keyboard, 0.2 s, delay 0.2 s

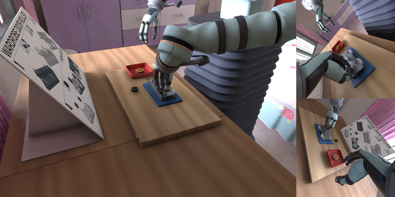R 5 263 826, -1 100 0, -61 0 -79, 44, tips 12 11 105, 20 68 105, 5 68 105. L 43 332 548, 0 100 0, 34 0 -94, 16, tips 15 -25 104, 21 -52 105, 5 -54 104. Base. Camera 392, 0 55 83, 100 0 0

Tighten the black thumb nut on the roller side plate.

L> d1 r1 s1 q17 z7 thumb 0 3 0 index 0 -3 0 middle 0 -3 0
